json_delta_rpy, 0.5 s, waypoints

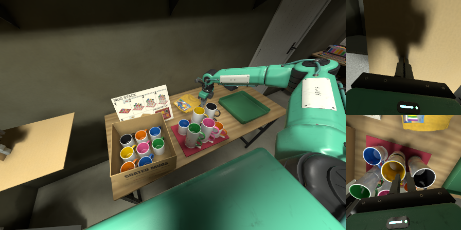R 600 -447 247, 1 0 -100, 45 -89 0, 17. L 557 513 358, -1 0 -100, 2 -100 0, 2. Base. Head -22 48. Camera 129 -29 795, 62 -25 -75, -37 -93 0

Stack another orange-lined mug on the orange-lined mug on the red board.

{"right": {"position": {"x": -8.7, "y": 198.8, "z": -0.4}, "rotation": {"roll": 0.1, "pitch": -0.3, "yaw": 12.0}}, "left": {"position": {"x": -0.3, "y": 0.3, "z": 0.1}, "rotation": {"roll": -0.1, "pitch": 0.0, "yaw": 0.0}, "grip": 0.00}, "base": {"forward": 0.0, "left": 0.1, "turn_left": 0.0}}
